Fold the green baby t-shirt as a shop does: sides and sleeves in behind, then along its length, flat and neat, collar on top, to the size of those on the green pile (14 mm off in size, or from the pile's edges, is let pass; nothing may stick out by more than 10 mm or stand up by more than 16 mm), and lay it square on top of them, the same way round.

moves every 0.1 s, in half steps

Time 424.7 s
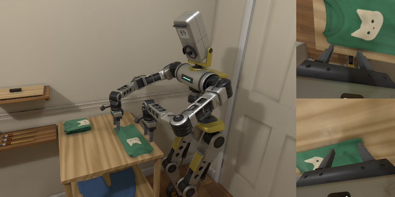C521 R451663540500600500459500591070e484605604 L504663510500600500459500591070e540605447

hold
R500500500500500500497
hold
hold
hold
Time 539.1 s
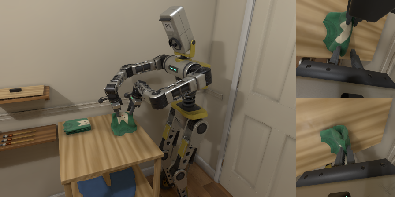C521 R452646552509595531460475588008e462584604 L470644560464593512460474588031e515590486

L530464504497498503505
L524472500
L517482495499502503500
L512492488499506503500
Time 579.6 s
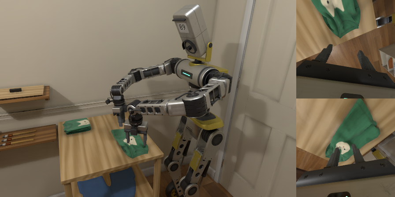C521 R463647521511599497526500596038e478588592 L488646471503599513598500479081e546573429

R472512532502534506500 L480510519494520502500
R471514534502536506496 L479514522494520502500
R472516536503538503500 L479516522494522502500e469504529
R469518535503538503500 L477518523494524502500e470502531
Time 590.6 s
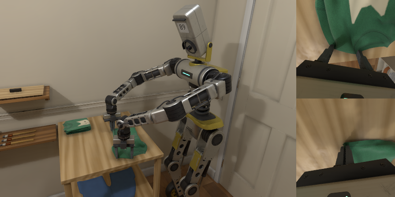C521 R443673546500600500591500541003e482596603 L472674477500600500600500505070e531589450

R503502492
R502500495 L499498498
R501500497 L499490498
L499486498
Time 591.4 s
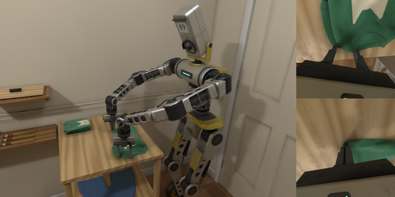C521 R443673545500600500591500541003e482596602 L472671477500600500599500513053e532587449

L503500507500470500487
L503502507500466500500e498496501
L501500506500468500494e495496504
L501500506500476500500
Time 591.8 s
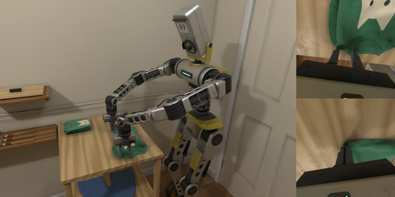C521 R443673545500600500591500541003e482597602 L472671478500600500593500536034e531587449

L502500506502482499500
hold
L500500500500498500500
hold
hold
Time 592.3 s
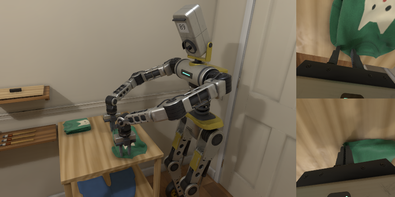C521 R443673545500600500591500541003e482596602 L473671479500600500591500541034e531587449

L500504500
L500506500
L500508500
L498508501
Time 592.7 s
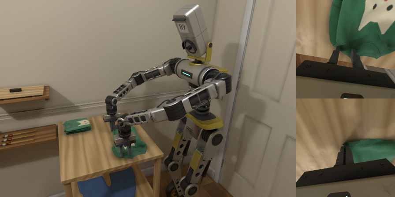C521 R443673545500600500591500541003e482596602 L473672479500600500591500541034e531588450

L498508501
L498508501
hold
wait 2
L500502500
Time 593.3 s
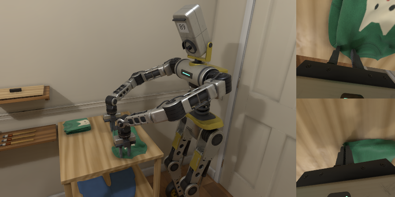C521 R443673545500600500591500541003e482596602 L472674479500600500591500541034e531589450

L500504500
L500506500
hold
L500504500
L500506500
hold
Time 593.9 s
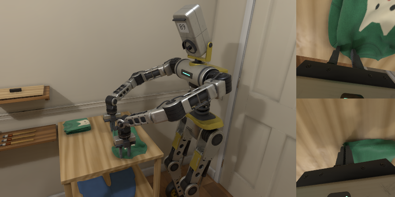C521 R444673545500600500591500541003e482596602 L472674479500600500591500541034e531589451

hold
L500508500
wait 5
L500506500498500501494
hold
L500508500500500500500
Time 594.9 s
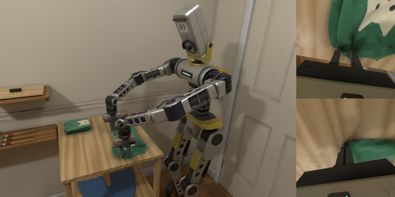C521 R444673545500600500591500541003e482596602 L472674479500600500591500541028e531589451

hold
L502508499500500500494
hold
hold
hold
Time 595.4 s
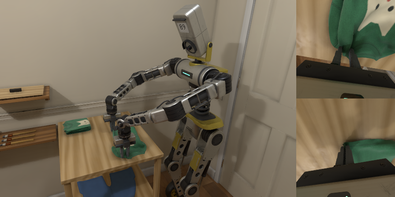C521 R444673545500600500591500541003e482596602 L472674479500600500591500541022e531589451

L502508499500500500494
hold
hold
L502506499
L502508499499500498494
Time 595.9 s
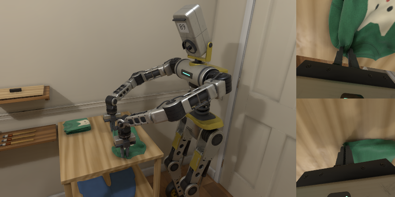C521 R444673545500600500591500541003e482596602 L472674479500600500591500541016e531589451

hold
L502508499500500500500
hold
L502508499500500500497
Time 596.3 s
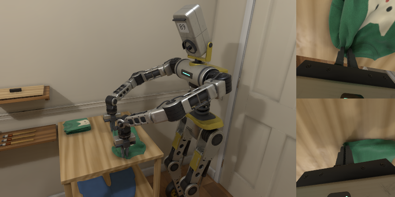C521 R444673545500600500591500541003e482596602 L472674479500600500591500541006e531589451

hold
hold
hold
L502508499500500500495
hold
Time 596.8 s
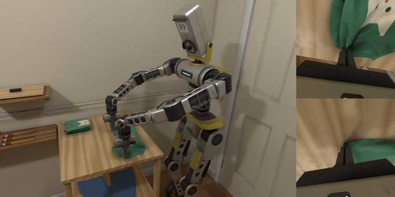C521 R444673545500600500591500541003e482596602 L472674479500600500591500541004e531589451

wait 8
R500498500 L502502499
R501492502 L504496500
R503484503 L509486500
R506480504502500499500 L511476500
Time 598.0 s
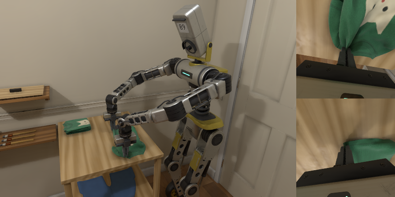C521 R444670545500600500591500541003e482596603 L473672479500600500591500541004e532588449

R507476506 L512470502
R509472505 L512466502499500498500
R511470506 L513466501
R511470506 L516466502
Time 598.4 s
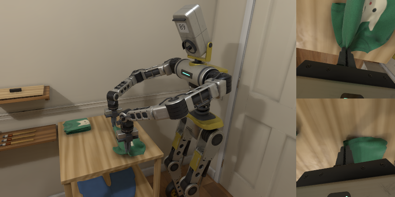C521 R446665546500600501591500541003e482593606 L476666479500600500591500541004e533584445

R511470506 L517466504
R513468505 L517464504
R518466505501500497500 L517464504501500497500
R520462507 L519462505503500497500
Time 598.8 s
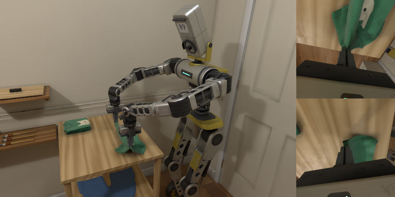C521 R450657548501600501591499541003e482591610 L480657480501600500591499541004e535580441

R520458507502500495500e497478514 L522460506502500495500e508472483
R523458508 L524460505e507472486
R523460508502500495500 L524460505502500495500e511476484
R525460507502500495500 L525460507502500495500
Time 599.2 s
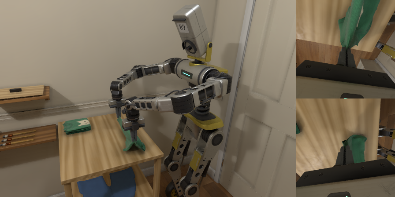C521 R454648549504600502591496541003e482586613 L485649481504600501591496541004e537574438

R525462507502500495500 L527462506502500495500
R526464509503500497500 L525464507502500495500
R527466508503500497500 L527466506502500495500
R529466507502500495500 L529466507502500495500
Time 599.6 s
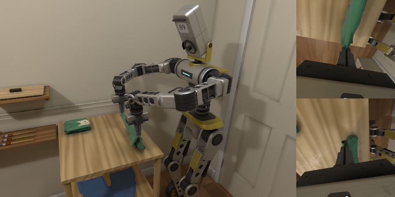C521 R461639551507600503591492541003e482584616 L491640483508600503591492541004e539570435

R532466508504500494500 L533466510502500495500
R535466511504500494500 L534466509502500495500
R535466511504500494500 L534466509502500495500
R535466511502500495500 L536468508502500495500
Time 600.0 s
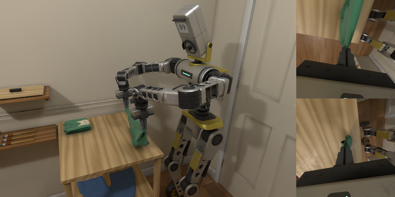C521 R468632553511599506591488541003e482581619 L499632485511599504591488541004e542567432

R534468509501500493500 L534468509504500494500e513478490
R534472509503500492500e501486508 L533472510504500494500e510480493
R529476507 L527476508502500495500e508486494
R522480506503500497500 L525480507502500495500e507494495
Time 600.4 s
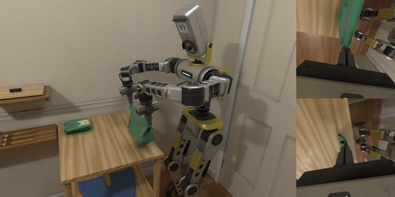C521 R475626554515599507590484540003e483579621 L506626486515599506590484540004e545563430

R517488504 L518486505
R510492502501500497500 L510492502
R505496502 L504496500
hold
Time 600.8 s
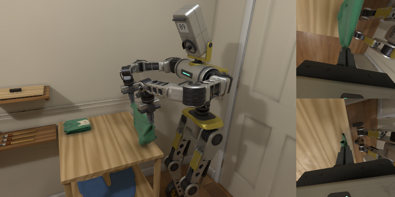C521 R477624555516598508590482540003e483578621 L508625487516599507590483541004e546562429

hold
hold
hold
hold
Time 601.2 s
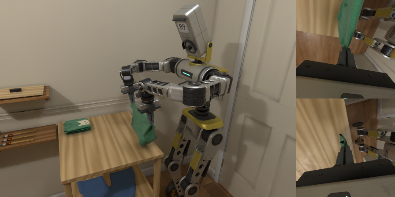C521 R477624555516598508590482540003e483578621 L508625487516599507590483541004e546562429

hold
hold
hold
R507500501 L506500499501500497500
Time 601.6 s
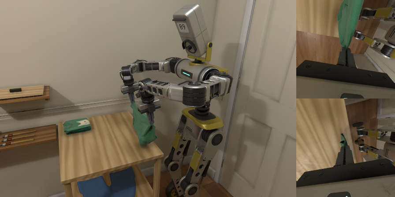C521 R477624555516598508590482540003e483578621 L508625487516599507590483540004e546562429

R513500501501500497500 L513500501
R520500502502500495500 L520500502502502495500
R529500503503500492500 L528500503503502492500
R536500502503500492500 L536498502505500491500
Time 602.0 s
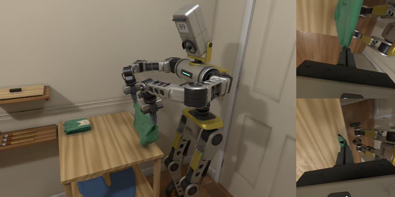C521 R483624555520598509589478540003e483578621 L513625487520598508589478539004e547563428

R540500502505500491500 L542498501504500489500
R545502502504502489500 L543500503504500489500
R545502504504502489500e499492503 L543500503504500489500
R541500504504500489500e497484497 L543498503504500489500
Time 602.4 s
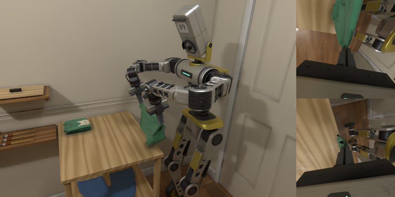C521 R492624556527596512587471539003e483578621 L522624488527596511587470539004e551564425

R540500502505500491500e497494499 L542498501505500491500
R540504502503500492500e499502498 L539502500505500491500
R540508502503500492500 L538506503505500491500
R540508502503500492500 L541508504502500490500e512502493
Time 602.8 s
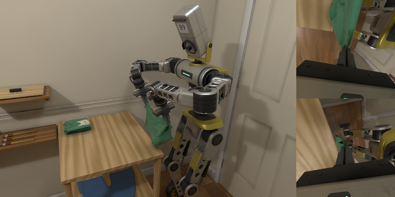C521 R501625556532594514586465538003e483578621 L531625488533593515585464538004e555566422

R543512503505500491500 L543512503502500490500e514502492
R539516505505500491500 L540516502503500492500
R536518502503500492500 L536518502504500494500
R527516501502500495500 L525518502502500495500
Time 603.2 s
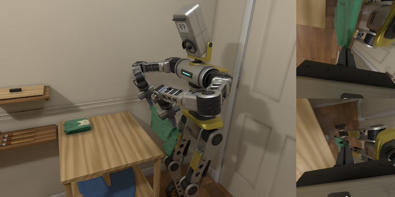C521 R509629557537591517583459537003e483580619 L540629489538591516583459537004e558567421

R516518502 L516520502503500497500
R504524500499500498500 L507524501
R497528499 L497526499500500500500
R491530500 L490530498
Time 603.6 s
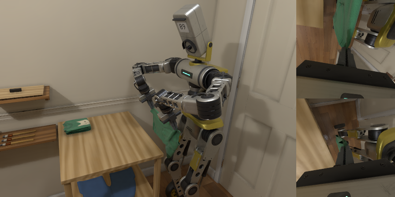C521 R510634557538591517583458537003e483583619 L540634489539591517583457537004e559570420

R487532499 L487532499498500501500
R485530500499500503500 L485530500499500503500
R483524501 L482524499
R478518499499500503500 L480518498499500503500
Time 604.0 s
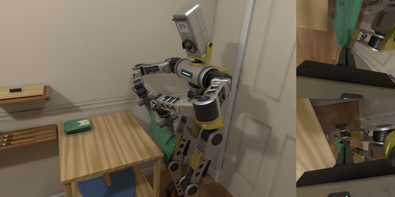C521 R506640557537591516583459537003e484585620 L537640489538591517583459537004e557573422

R473514499499500503500 L473514499
R466512497500500504500 L467512499499500503500
R462510497498500505500 L462510497498500505500
R460510498 L459510496498500505500e481496511
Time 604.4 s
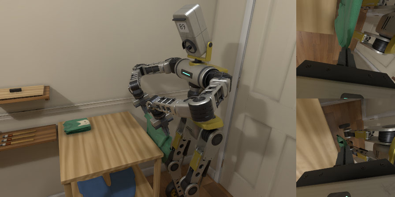C521 R499643556535593515585462538003e484585620 L529643488535592515584462537004e553575424

R458508499498500505500 L459508496498500505500
R462506497498500505500 L462506497
R466506497 L468506496499500503500
R475504498499500503500 L475506498499500503500
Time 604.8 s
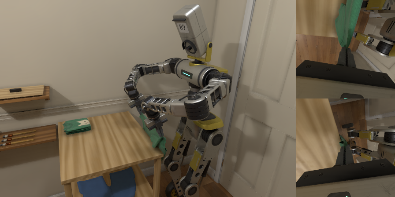C521 R491644556532594514586465538003e484585619 L521644488533593514585464538004e549574427

R484502498 L484502498499500503500
R493502499 L493500499
hold
R500500500
